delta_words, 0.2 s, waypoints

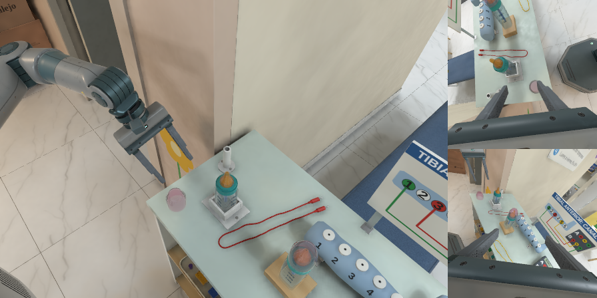R 207 523 3, 16 59 79, 95 -30 2, 128. L -113 698 491, 43 89 -14, -74 26 -62, 80. Base. Camera 878, 2 79 62, 100 -2 0

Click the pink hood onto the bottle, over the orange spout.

R right 0 tipaway 0 L left 24 down 30 away 3 tipnear 8 ccw 9 tipright 4 B500500500
